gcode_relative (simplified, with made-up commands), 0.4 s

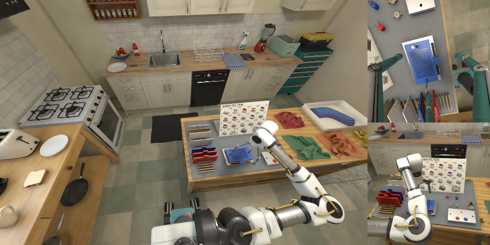R 403 -497 160, 0 0 -100, -73 68 1, 160, tips 0 -87 200, 75 43 200, -75 43 200. Base. Camera 91 -20 992, 60 -6 -79, -11 -99 -1

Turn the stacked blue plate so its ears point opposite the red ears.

G91 G1 X6.2 Y2.6 Z-31.1 A0.1 B0.2 C28.4 S160.2
